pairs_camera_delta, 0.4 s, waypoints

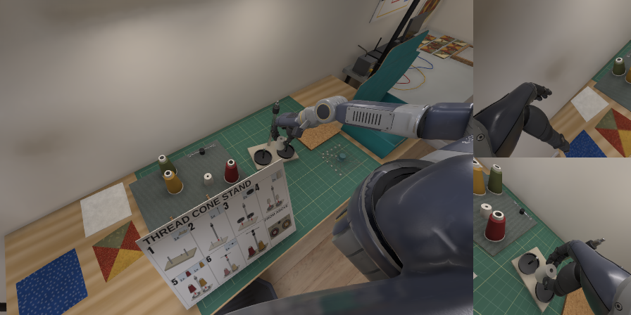R 167 -68 757, 0 58 81, -69 -59 42, 24, tips 15 26 124, 24 64 126, 6 64 125, -11 43 56, -22 42 51. L -510 84 389, 0 58 81, 39 75 -54, 96, tips 15 12 123, 21 -106 124, 4 -106 125, -13 -107 122, -28 -104 102. Base. Head -23 54. Camera 737, 0 -58 -81

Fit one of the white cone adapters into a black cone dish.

R: position x=+54 y=-32 z=+49 rotation rx=-0.4 ry=+3.5 rz=+4.9 grip=-15 thumb thumb_x=+2 thumb_y=+14 thumb_z=-4 index index_x=-2 index_y=-10 index_z=-3 middle middle_x=+0 middle_y=-4 middle_z=-2 ring ring_x=+0 ring_y=+0 ring_z=+0 little little_x=+0 little_y=+0 little_z=+0 | L: position x=+0 y=+0 z=+1 | base forward=+0 left=+0 turn_left=+0.0 | head pan=+0.1 tilt=-0.1
